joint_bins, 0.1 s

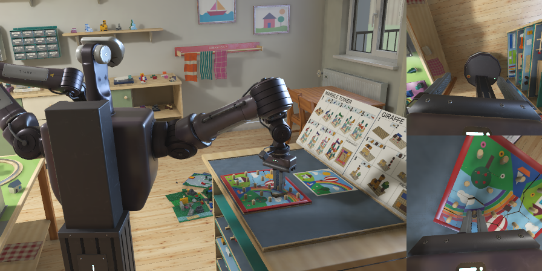R joints 36 125 -56 116 -65 19 135, 251 -547 53, 0 0 -100, 66 75 0, 11. L joints 162 43 -117 141 -65 51 -173, 283 138 205, 0 0 -100, 0 -100 0, 110. Torso joints 583. Base. Camera -983 -361 667, 95 6 -32, 5 -100 -4

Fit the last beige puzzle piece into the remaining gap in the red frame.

128 128 128 128 128 128 128 0 128 128 128 128 128 128 128 255 128 128 128 128
